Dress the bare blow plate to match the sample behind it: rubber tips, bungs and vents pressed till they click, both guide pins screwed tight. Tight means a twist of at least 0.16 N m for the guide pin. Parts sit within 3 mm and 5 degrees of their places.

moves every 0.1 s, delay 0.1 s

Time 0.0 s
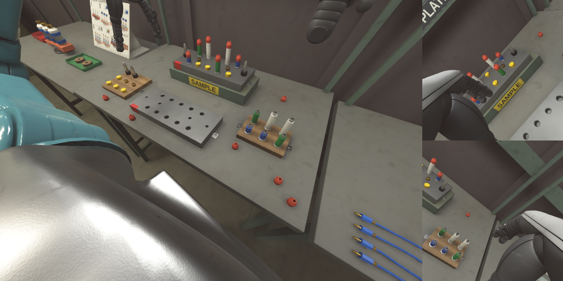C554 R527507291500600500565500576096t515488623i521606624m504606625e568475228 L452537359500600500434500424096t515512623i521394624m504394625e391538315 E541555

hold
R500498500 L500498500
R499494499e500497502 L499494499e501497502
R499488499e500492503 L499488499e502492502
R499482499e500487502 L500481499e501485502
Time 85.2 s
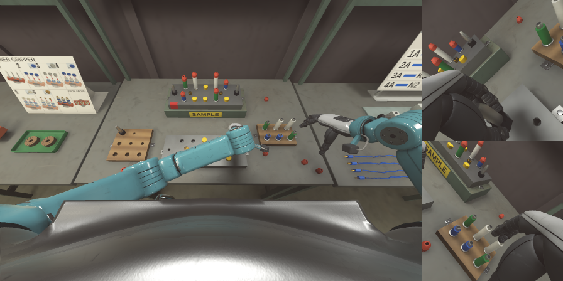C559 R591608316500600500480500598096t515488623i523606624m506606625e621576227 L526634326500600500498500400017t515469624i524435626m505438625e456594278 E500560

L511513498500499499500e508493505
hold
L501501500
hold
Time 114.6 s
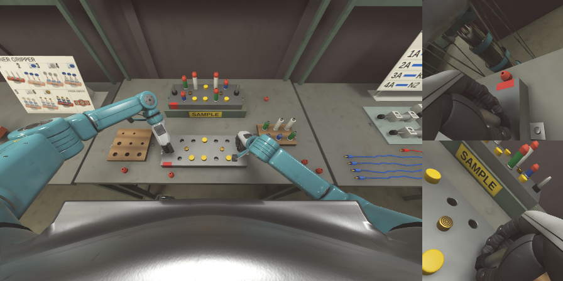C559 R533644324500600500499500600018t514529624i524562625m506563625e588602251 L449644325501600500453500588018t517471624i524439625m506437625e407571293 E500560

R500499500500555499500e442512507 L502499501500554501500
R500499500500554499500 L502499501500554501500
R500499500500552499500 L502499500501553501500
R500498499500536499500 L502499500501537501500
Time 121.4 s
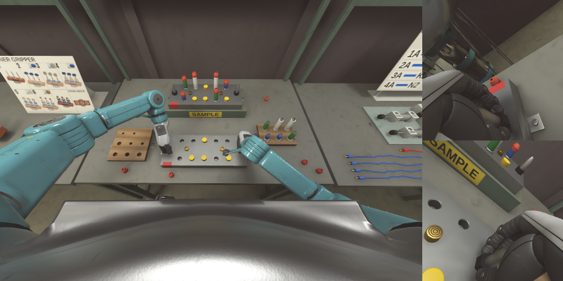C559 R533644324500600500526500596018t515529624i524562625m507563625e585603252 L449644325501600500478500598018t516471624i524438625m506437625e410572294 E500560

R501499499500554499500 L501498500500554501500
R501499499500553499500 L502498500500554501500e515490509
R500499499500538499500 L502498500500539501500
R500499499500517499500 L501498500500518501500
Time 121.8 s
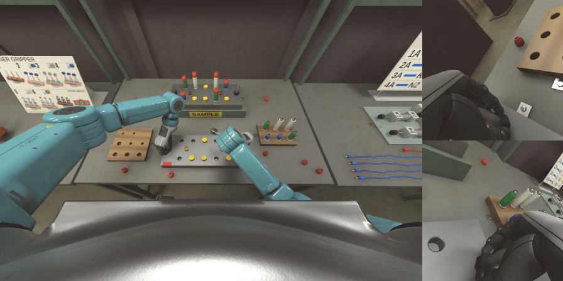C559 R533644324500600500586500551018t515529624i524562625m507563625e559608254 L449644325500600500551500586018t516471624i524438625m506437625e420569299 E500560

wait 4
L501497499
hold
hold
R500498498500496500500t501516495i498494498m499490496 L501496499500497499500t499484495i498507498m500509496
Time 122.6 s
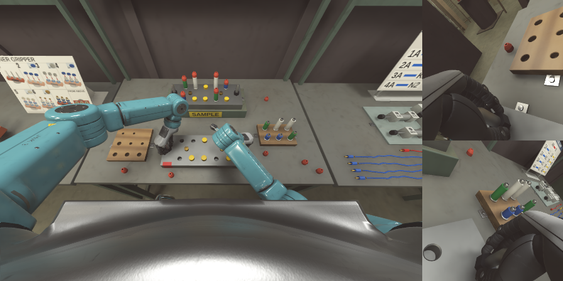C559 R533644324501600500590499544018t515529624i524562625m507563625e554607255 L449644325500600500558500582018t516471624i524438625m506437625e421568300 E500560

R500497499500491500500t500504499i500499499m500498499 L501496499501492499500t500496499i500502499m500502499
R500497499500478500500t500499500i500501500m500501500e525502495 L501496499501480500500t500501500i500499500m500499500e496498500
R500498499500464501500t499499500i500501500m500501500 L502496499500466500500t500501500i500499500m500499500e494500498
R501500499499453501500t499498500i500502500m500502500 L501498500500454500500t500502500i500498500m500499500e487504494
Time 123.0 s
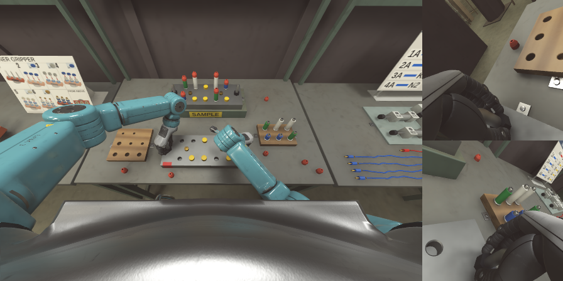C559 R533644324501600500583499556021t516528624i525563625m506564626e558607254 L449644325500600500546500589021t516472624i525437625m506435626e420568300 E500560

R500501499499446500500t499498500i500502500m500502500 L500501500500448500500t500502500i500499500m500498500
R500500499500443500500t499496499i500506500m500507499e565485499 L500501500500445499500t500506500i499494500m500493500
R499500499500442501500t499496500m500506500 L500500500500444499500t499505500i499494499m500494499
R499500499499442501500t499498500i500505501m500504500 L499500500500444500500t499503500i499495500m500497499
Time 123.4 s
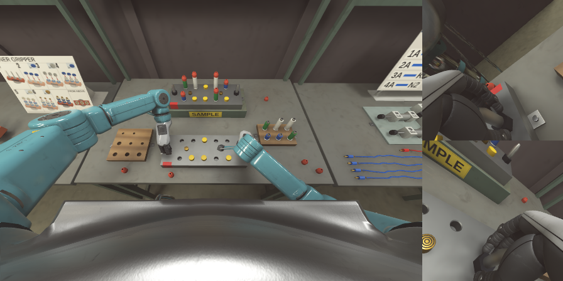C559 R533644325501600500525500597028t516524624i524566625m506568625e581604252 L449643325500600501476499597028t516475624i525433626m506432626e411570296 E500560

R499500498499442501500 L499500500500444500500i500498500e459502471
R499500498499442501500t500501500i499501500 L499500500500444499500
R500500499499443501500 L499500499500444499500i500501500
R501499499499446502500 L499501499500447499500
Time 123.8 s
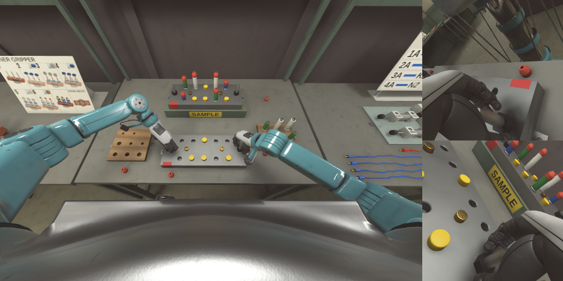C559 R533644324502600500445501584034t515522624i524571625m506572625e602591260 L449643326499600500412499548035t515478624i524428625m506429625e395572284 E500560

R500499500499449502500e511462539 L499501499500450499500
R501499500500452502500e500467540 L500501499500453500500
R502499501500455501500 L500501499501455500500e484500474
R500499500499456501500 L502500498501457499500e492515469
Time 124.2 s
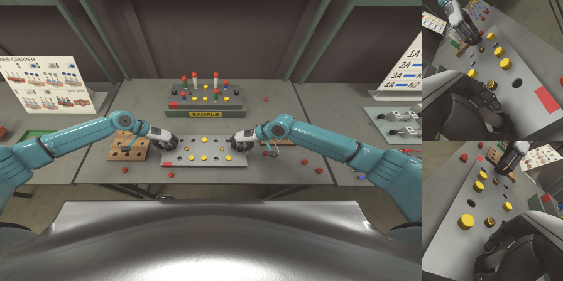C559 R533644324502600500403502525034t515522624i523571625m506572625e607576275 L449643326499600499403499476035t515478624i524429625m506429625e383570272 E500560

R499499500499455501500 L502500498501456499500e503531463
R499499500499453501500 L501500499500454500500e513539462
R500500500499450500500 L499500500500450500500
R500500500500447500500 L499501501501446501500
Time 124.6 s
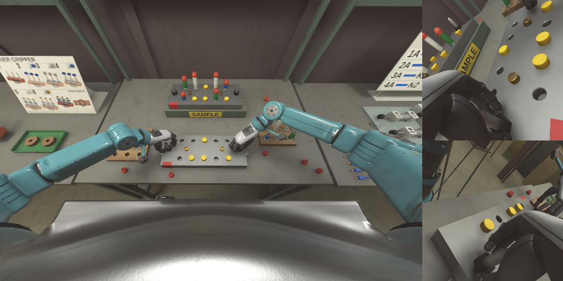C559 R533644324500600500408500460034t515522624i523571625m506572625e597575286 L450643325500600499437499423035t515478624i524429625m506429625e383581258 E500560

R500500500500445500500 L499500501501444501500
R500500500500444499500 L499500500501443501500
R500500500500443499500e455489521 L500500500500443501500
R500500500500443499500 L500501499500443501500
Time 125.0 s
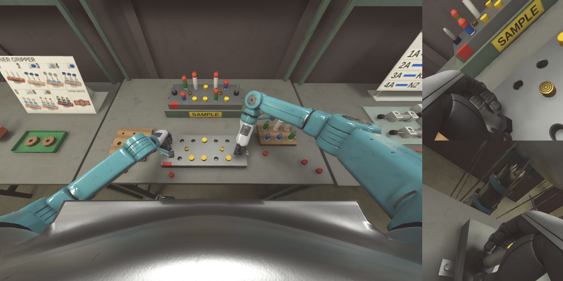C559 R533644324499600500464500407034t515522624i523571625m506572625e579573297 L449643326501600500510500401035t515478624i524429625m506429625e399597249 E500560

R500500501500444499500 L501500499500443501500
R500500500500445499500 L501500499499444502500e560511520
R500500500501460499500 L502500499499460502500
R500501500501481499500 L502500499499482502500
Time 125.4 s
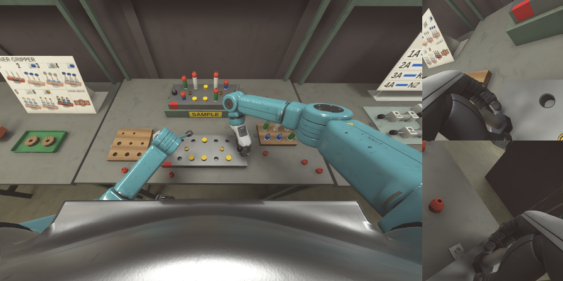C559 R533644324499600499543500410034t515522624i523571625m506572625e565569302 L449643326502600501580499440034t515478624i524429625m506429625e425607252 E500560

L501500499
hold
L500500500500500500500
R500501500500501500500t500503500i500497500m500496500 Lt500497500i500504500m500503500
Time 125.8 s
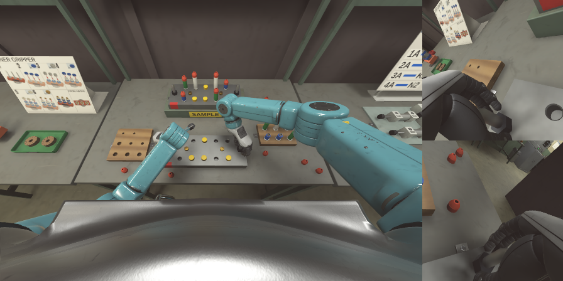C559 R533644324500600500557500418034t515522624i523571625m506572625e564568302 L449643325500600500589500453034t515478624i524429625m506429625e430607254 E500560

R500502500500503500500t500504500i500496500m500495500 L501501500500502500500t500496500i500505500m500504500
R500502500500506500500t500504500m500495500 L501502500500506500500t500496500i500505500m500504500
R500501500500513500500t500504500i500496500m500495500 L500502500500513500500t500496500i500505500m500504500
R500500500500522500500t500501500i500496500m500495500 L499501500500522500500t500496500i499500500m500504500e473497493
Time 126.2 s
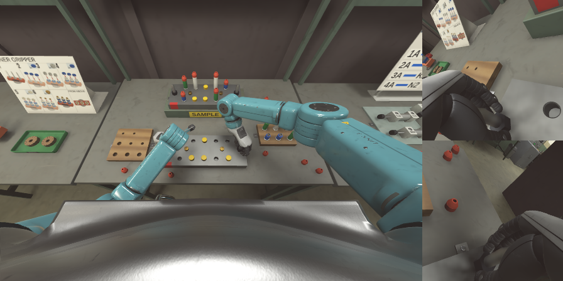C559 R533644324500600500552500414026t515526624i523567625m506566625e564569302 L449644325500600500586500448026t515474624i524434625m506433625e429607254 E500560

R501500500500535500500t500498500i500496500m500495500 L500500500500535500500t500496500i500499500m500504500
R501501500500546500500t501502500i500501500m500499499e521504495 L500500499500546500500t500501500m500505500
R500500500500551500500t502513497i499497499m500495497 L500500499500552500500t499494498i500504499m500502499
R499500500500553500500t502522493i499492497m499490495 L500500500500553500500t500484495i499509498m500506497
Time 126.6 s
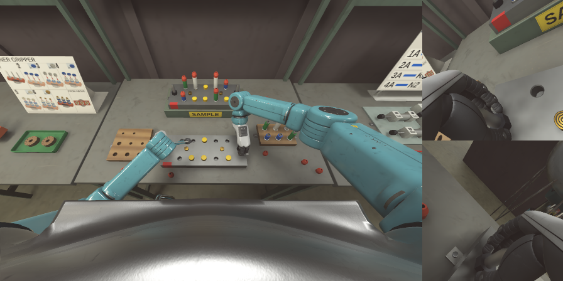C559 R533645324501600500500500400023t515526624i524565625m507564626e569570301 L449644325499600500547501412024t516473625i524434625m506436626e414604250 E500560

R499500500500553501500t502524492i499488497m499487495 L500500500500554499500t501474491i498513496m500510495e443465504
R499500500501553501500t501516496i499493498m499491497 L500499500500554499500m500511495
R499499500500554501500e546505475 L500499500499554499500t501475492
R500499501500553501500t500516495 L500499500499553499500
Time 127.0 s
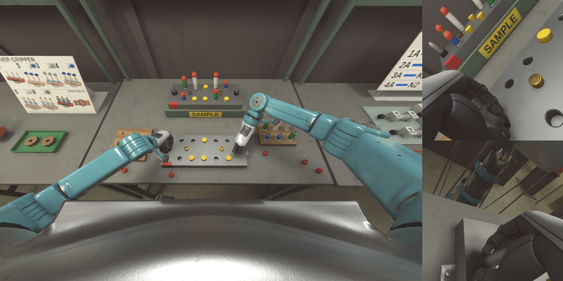C559 R533645324501600500430501429019t516529624i524563625m506563625e586574293 L449644325499600500471500404019t516471624i524438625m506436625e391591251 E500560

R500499501500548501500t500518494i499493498m500490496 L500499501500549499500
R500500501500544500500t500521493i499492497m500489495 L499499501500544499500m499512495
R500499501500543500500t500523492i498490497m500488495 L499499502500542499500
R500499500500543501500e522506472 L499499502500543499500
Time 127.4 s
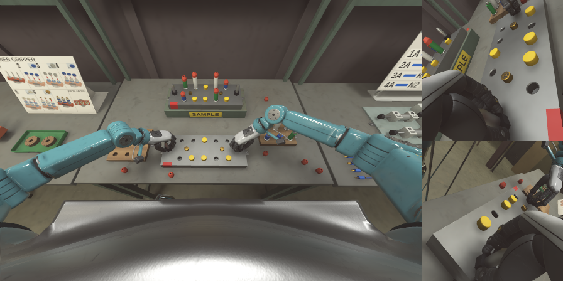C559 R533645324501600500401501490019t516529624i524563625m506563625e601575282 L449644325499600500417499445018t516470624i524438625m506436625e382576262 E500560

R499499500501544501500e513519465 L500499502500545500500
R499499500500548500500m499487494e501534456 L501499502500549500500
R500500500500552500500e491538455 L501499502500552499500
R500500501500554500500 L501499502500554499500
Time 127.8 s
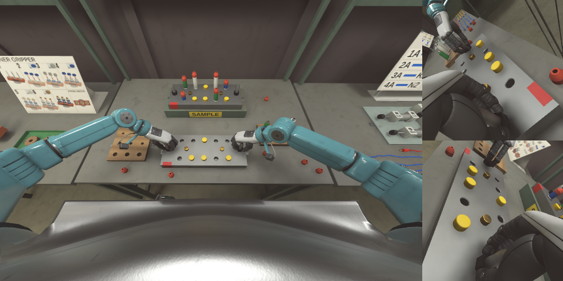C559 R533645324501600499416501554019t515529624i523563625m506563625e607583268 L449644325499600500400499509018t516470624i524437625m505436625e386574273 E500560

R500499501501554500500 L502499502500554500500
R501499501501555500500 L502499501500554500500
R501499501500555500500 L503499501500554500500e539491535
R501499500500554499500 L503499501500555501500
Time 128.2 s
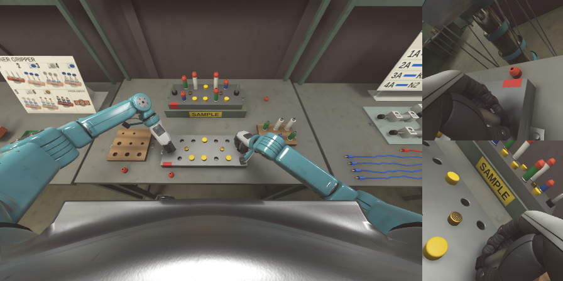C559 R533645324499600500478500598019t515529624i523563625m506563625e596598253 L449644325501600500435500576018t517470624i524437625m505436625e401575287 E500560

R501499500500554499500 L503499500500555501500
R501499500500554499500e440514501 L503498500500554501500
R501499499500554499500 L502498500500554501500t499477491
R501499499500553499500e443501513 L502498499500555501500e519490512
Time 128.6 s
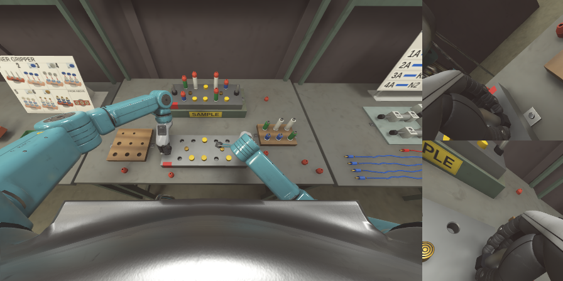C559 R533645324499600500554501584019t515529624i523563625m506563625e572608249 L449644325501600500507499600018t517470624i524437625m505436625e415571297 E500560

R501499499500547499500e455496518 L502498499500548501500e512485512
R500499499500527499500 L502498499500529501500
R500498498500509499500
Rt499520493i499492497m500489495
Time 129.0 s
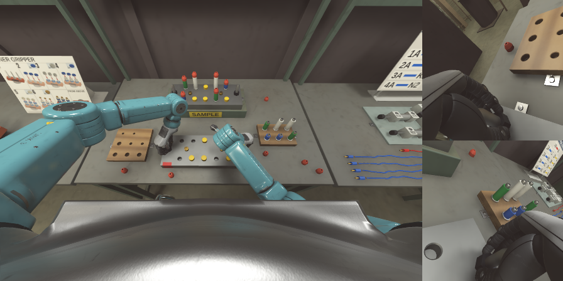C559 R533645324500600500589500545019t516529624i523563625m506563625e554607254 L449644325500600500558500582018t516470624i524437625m505436625e420567300 E500560

Rt499522492i499491497m500488495
Rt499521493m500489495 Lt499479493m500510496
R500498499500497500500t499509498i499496499m500495498 L502498499500498500500t499490497i499504499m500505498
R500497499500494500500t500499500i499500500m499500500 L502497499500495500500t500501500i500499500m500499500
R500497499500483500500t500499500i500501500m500501500 L502497498500484500500i500499500
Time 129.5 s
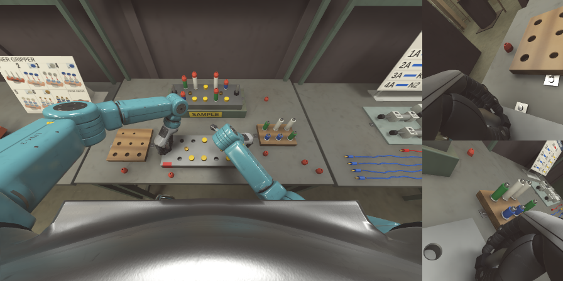C559 R533645324500600500589500545019t516529624i524563625m506564625e553607254 L449644325500600500557500582019t516470624i524437625m505436625e420567301 E500560

R500498499500469500500t500499500i500502500m500501500 L501497499500470500500t500501500i500499500m500499500
R501500499500456500500t500498500i500502500m500502500e550500491 L501499499500457500500t500501500i500498500m500498500
R501501500499448500500t499497500i500504500m500504500 L501500500500449500500t500503500i500497500m500496500
R500501500499444500500t498496499i500505500m500506499 L500500500500445500500t499505500i500495500m500495500e473504488
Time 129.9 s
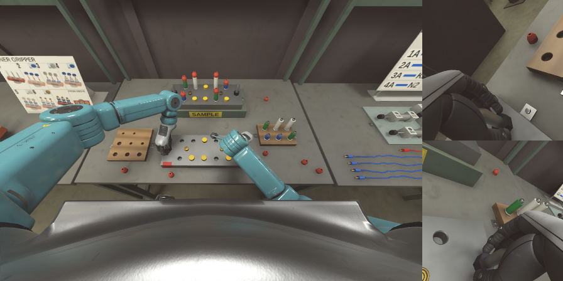C559 R533644325501600500565499576025t517526624i524566625m506566626e565608252 L449644325500600500521500598024t516473624i524434625m505434625e418568299 E500560

R499500499500442501500 L499500500500444499500m501496500
R499499499500442501500t499498500m501503500e564472511 L499500500500444499500
R499499499499442501500i500501500 L499500500500444499500
R499500499499443501500 L500500500500444499500
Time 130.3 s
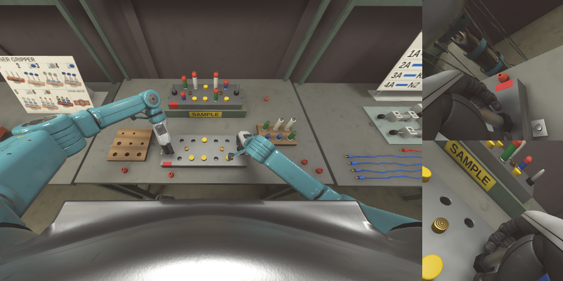C559 R533644325501600500490500599034t515522624i524570625m506571625e591600253 L449644325500600500444499583034t516478624i524429625m506429625e405570292 E500560

R500500499499443501500 L500500500500444499500e459498465
R501500500499445501500 L499500500500446499500
R501499501499448502500e513463539 L499500500500449500500
R501499502499452502500e503466540 L500500500500452500500
